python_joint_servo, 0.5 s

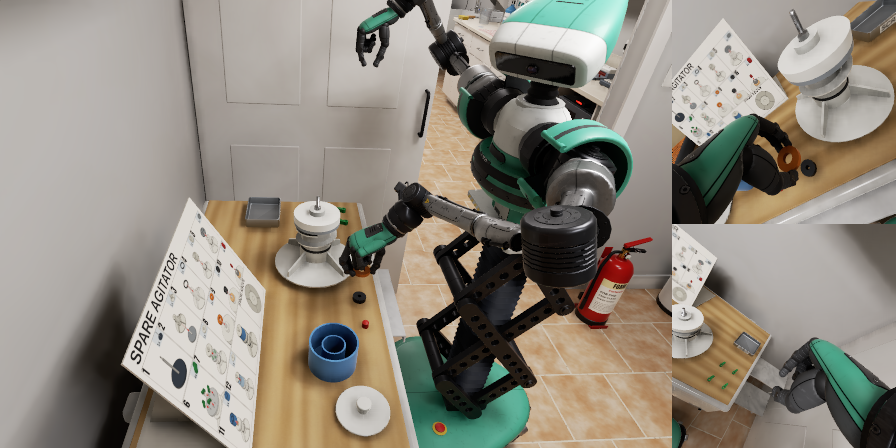R joints 143 78 -91 119 -82 99 -138, 364 -291 464, 0 0 -100, 100 0 0, 7, tips 15 31 124, 15 62 125, 6 44 75, -10 40 66, -21 39 59. L joints 102 59 -118 134 39 -68 90, 411 152 107, 1 1 -100, -100 -1 -1, 32, tips 15 -20 124, 24 -67 125, 6 -66 125, -10 -43 56, -22 -41 51. Torso joints 320. Base. Camera 570 923 751, -10 -83 -56, -99 8 6
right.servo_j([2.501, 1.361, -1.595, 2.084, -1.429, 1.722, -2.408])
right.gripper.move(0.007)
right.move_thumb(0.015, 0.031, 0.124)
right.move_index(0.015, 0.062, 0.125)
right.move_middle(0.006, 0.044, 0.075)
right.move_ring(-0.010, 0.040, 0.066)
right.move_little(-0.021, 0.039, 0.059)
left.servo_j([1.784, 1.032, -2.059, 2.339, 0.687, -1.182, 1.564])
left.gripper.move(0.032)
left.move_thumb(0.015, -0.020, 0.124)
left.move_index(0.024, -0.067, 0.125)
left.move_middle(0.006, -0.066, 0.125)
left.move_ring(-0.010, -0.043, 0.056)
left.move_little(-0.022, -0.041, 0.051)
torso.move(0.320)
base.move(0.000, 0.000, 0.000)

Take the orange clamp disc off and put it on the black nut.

right.servo_j([2.499, 1.362, -1.596, 2.086, -1.430, 1.720, -2.408])
right.gripper.move(0.008)
right.move_index(0.015, 0.063, 0.125)
right.move_middle(0.006, 0.043, 0.075)
left.servo_j([1.627, 0.975, -2.133, 2.241, 0.469, -1.110, 1.679])
left.gripper.move(0.017)
left.move_thumb(0.015, -0.033, 0.121)
left.move_index(0.023, -0.060, 0.124)
left.move_middle(0.006, -0.061, 0.123)
left.move_little(-0.021, -0.041, 0.051)
torso.move(0.321)
